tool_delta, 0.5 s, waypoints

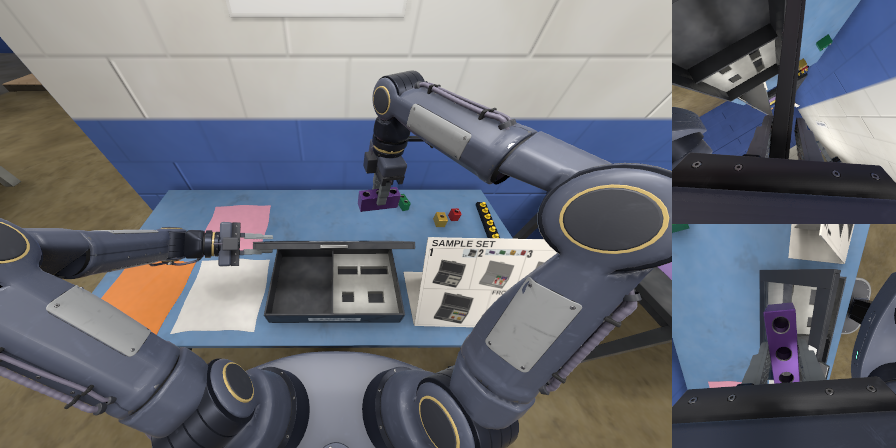R 107 369 419, 0 100 0, 16 0 -99, 32. L -190 509 370, 91 34 25, 0 -58 81, 27. Base. Head 0 49. Camera 748, 0 75 66, 100 0 0

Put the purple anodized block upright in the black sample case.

R515548489500500508469 L506539503509500480499 B500500500 E500500
